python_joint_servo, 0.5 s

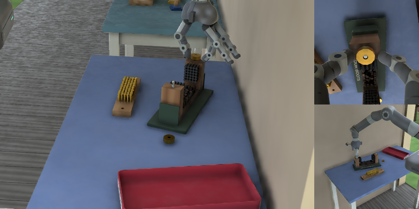R joints -17 56 -3 70 -15 64 31, 722 176 150, 0 0 -100, 82 -57 0, 40, tips 0 -33 176, 30 125 157, 0 30 178, -30 125 157. Torso joints 851. Camera 414 -1291 729, 11 88 -46, 99 -11 4
arm.servo_j([-0.289, 0.971, -0.050, 1.218, -0.257, 1.120, 0.539])
arm.gripper.move(0.040)
arm.move_thumb(0.000, -0.033, 0.176)
arm.move_index(0.030, 0.125, 0.157)
arm.move_middle(0.000, 0.030, 0.178)
arm.move_ring(-0.030, 0.125, 0.157)
torso.move(0.851)

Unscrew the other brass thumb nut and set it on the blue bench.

arm.servo_j([-0.433, 0.986, -0.303, 1.231, 0.001, 1.134, 1.488])
arm.move_middle(0.000, 0.031, 0.178)
arm.move_ring(-0.030, 0.125, 0.156)
